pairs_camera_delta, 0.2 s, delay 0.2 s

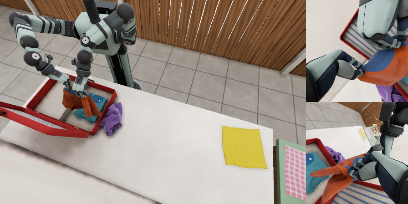R -465 -87 882, -3 59 80, 97 20 -11, 0, tips 17 27 105, 18 41 105, 5 39 105, -10 38 102. L -376 -39 851, -4 60 80, 34 -75 57, 1, tips 12 -26 105, 18 -39 105, 7 -40 106, -11 -39 103. Base. Camera 1082, 0 -48 -87

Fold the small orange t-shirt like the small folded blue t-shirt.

R: position x=+0 y=+1 z=+0 thumb thumb_x=-1 thumb_y=+24 thumb_z=-10 index index_x=-2 index_y=-15 index_z=-8 middle middle_x=-1 middle_y=-6 middle_z=-4 ring ring_x=+0 ring_y=+0 ring_z=+0 | L: position x=+0 y=+1 z=+0 grip=-1 thumb thumb_x=+4 thumb_y=-25 thumb_z=-10 index index_x=-2 index_y=+12 index_z=-6 middle middle_x=-2 middle_y=+7 middle_z=-4 ring ring_x=+0 ring_y=+0 ring_z=-1
